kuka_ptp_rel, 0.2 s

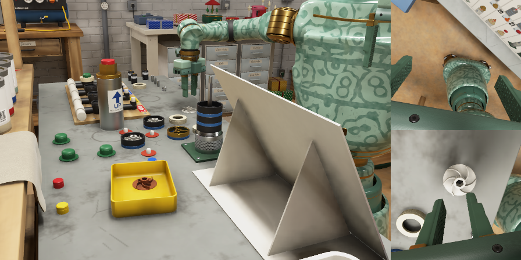R joints 122 117 -109 129 -135 114 -108, 279 -496 72, 1 1 -100, -99 13 -1, 28. L joints 133 39 -97 88 159 -129 96, 525 220 306, 0 0 -100, 0 -100 0, 110. Torso joints 234. Base. Camera 1263 372 430, -71 -61 -36, -65 76 1

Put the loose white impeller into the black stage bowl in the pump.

R: PTP_REL {A1 -0.15, A2 1.71, A3 -2.42, A4 0.04, A5 -1.73, A6 -1.97, A7 -0.94}
L: PTP_REL {A1 -0.12, A2 0.08, A3 0.03, A4 0.15, A5 -0.13, A6 0.10, A7 0.00}
SET_torso({t1 0.8})
